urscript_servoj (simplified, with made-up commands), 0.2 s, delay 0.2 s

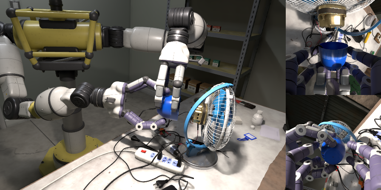R joints 44 -16 -49 78 -135 27 -42, 742 490 921, 38 92 0, 40 -17 -90, 93, tips 29 -59 235, 29 59 235, -29 59 235, -29 -59 235. L joints 88 68 -68 106 -91 84 14, 745 508 931, 38 -18 -91, 83 -36 42, 86, tips 30 55 234, 29 -57 234, -29 -44 234, -29 42 233. Torso joints 459. Camera 1392 281 1273, -89 18 -41, 17 98 5
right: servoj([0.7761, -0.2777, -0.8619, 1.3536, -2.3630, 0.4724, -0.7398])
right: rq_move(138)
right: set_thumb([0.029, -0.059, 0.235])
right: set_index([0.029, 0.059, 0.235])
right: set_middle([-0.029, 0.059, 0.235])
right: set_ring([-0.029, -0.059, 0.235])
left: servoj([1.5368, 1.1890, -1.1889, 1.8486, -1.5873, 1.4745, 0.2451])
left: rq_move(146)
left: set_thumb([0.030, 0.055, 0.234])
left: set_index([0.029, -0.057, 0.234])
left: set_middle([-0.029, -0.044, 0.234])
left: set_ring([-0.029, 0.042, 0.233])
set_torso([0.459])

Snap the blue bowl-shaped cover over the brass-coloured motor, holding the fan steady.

right: servoj([0.7743, -0.2803, -0.8599, 1.3548, -2.3702, 0.4759, -0.7368])
right: rq_move(157)
right: set_thumb([0.029, -0.047, 0.235])
right: set_index([0.029, 0.047, 0.235])
right: set_middle([-0.029, 0.047, 0.235])
right: set_ring([-0.029, -0.047, 0.235])
left: servoj([1.5365, 1.1897, -1.1885, 1.8488, -1.5867, 1.4736, 0.2453])
left: rq_move(165)
left: set_thumb([0.029, 0.025, 0.226])
left: set_index([0.029, -0.012, 0.223])
left: set_middle([-0.029, -0.004, 0.220])
left: set_ring([-0.029, 0.003, 0.220])
